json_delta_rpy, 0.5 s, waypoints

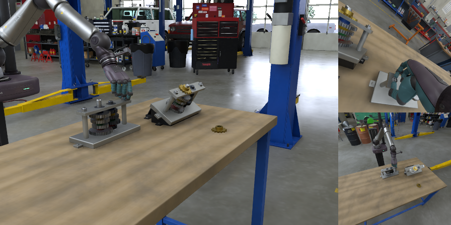R 675 147 971, -1 1 -100, 97 -25 -1, 5, tips 18 33 105, 18 61 108, 6 44 64, -10 41 57, -22 41 52. Base. Camera 1489 -741 1256, -54 80 -27, 83 56 0

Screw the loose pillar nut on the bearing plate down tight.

{"arm": {"position": {"x": -0.7, "y": 3.2, "z": 0.4}, "rotation": {"roll": -0.7, "pitch": -0.5, "yaw": -59.9}, "grip": 0.00, "thumb": {"thumb_x": 0.1, "thumb_y": 1.8, "thumb_z": 0.0}, "index": {"index_x": 0.4, "index_y": -1.8, "index_z": -0.7}, "middle": {"middle_x": 0.0, "middle_y": 0.4, "middle_z": -0.8}, "ring": {"ring_x": -0.1, "ring_y": 0.4, "ring_z": -1.0}, "little": {"little_x": 0.2, "little_y": 0.4, "little_z": -0.3}}, "base": {"forward": 0.4, "left": 0.2, "turn_left": 0.0}}
